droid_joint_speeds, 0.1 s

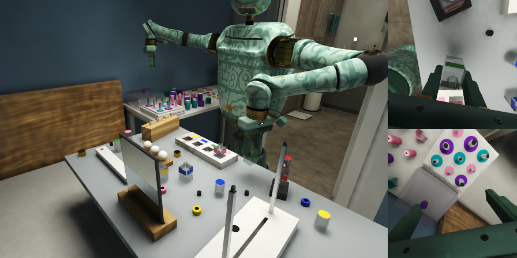R joints 118 88 -97 111 141 -128 94, 377 -465 1056, -1 0 -100, 42 91 0, 110. L joints 101 85 -110 127 106 -90 -21, 348 383 902, 1 0 -100, 100 -1 1, 34. Torso joints 313. Base. Camera 853 869 1275, -46 -79 -41, -87 49 2

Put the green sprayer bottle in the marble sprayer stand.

[0.00, 0.00, 0.00, 0.00, 0.00, 0.00, 0.01, 0.00, 0.17, -0.55, 0.19, 0.14, 0.39, -0.33, 0.97, 0.78, 0.000, 0.000, 0.000, 0.00]
